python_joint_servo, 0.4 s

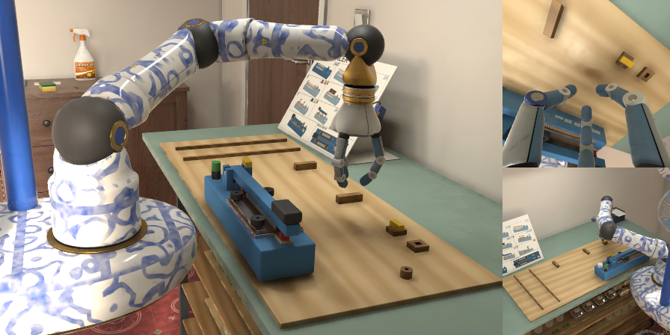R joints -51 72 -92 95 71 91 47, 542 23 115, -2 0 -100, -1 -100 0, 35, tips 0 -25 147, 22 13 147, -22 13 147. Torso joints 525. Base. Camera 17 -850 470, 32 89 -32, 94 -34 2
arm.servo_j([-0.886, 1.251, -1.604, 1.650, 1.234, 1.588, 0.812])
arm.gripper.move(0.035)
arm.move_thumb(0.000, -0.025, 0.147)
arm.move_index(0.022, 0.013, 0.147)
arm.move_middle(-0.022, 0.013, 0.147)
torso.move(0.525)
base.move(0.000, 0.000, 0.000)

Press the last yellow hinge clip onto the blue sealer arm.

arm.servo_j([-0.620, 1.325, -1.496, 1.359, 1.311, 1.555, 0.846])
arm.move_thumb(0.000, -0.026, 0.147)
arm.move_index(0.021, 0.012, 0.146)
arm.move_middle(-0.023, 0.013, 0.148)
